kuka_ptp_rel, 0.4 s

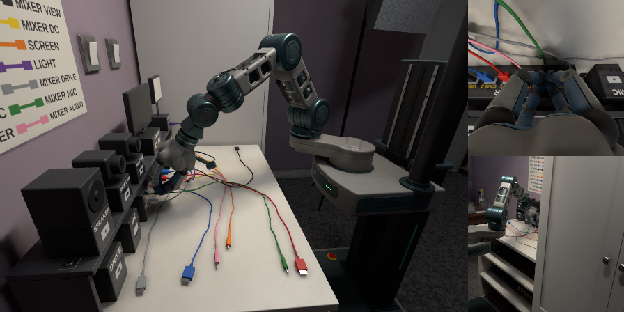R joints 35 -66 34 92 19 27 -23, 701 102 66, 50 -3 -87, 65 68 35, 0, tips 0 -11 159, 11 0 159, 0 8 157, -9 0 158. Torso joints 542. Base. Camera 553 721 430, -10 -91 -40, -99 10 1

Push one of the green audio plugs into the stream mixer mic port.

PTP_REL {A1 -0.04, A2 0.19, A3 0.11, A4 -0.19, A5 -0.06, A6 0.04, A7 -0.12}
SET_thumb({thumb_x 0.0, thumb_y 11.9, thumb_z -11.0})
SET_index({index_x -15.0, index_y 0.0, index_z -20.0})
SET_middle({middle_x 0.0, middle_y -15.7, middle_z -18.9})
SET_ring({ring_x 14.8, ring_y 0.0, ring_z -18.9})
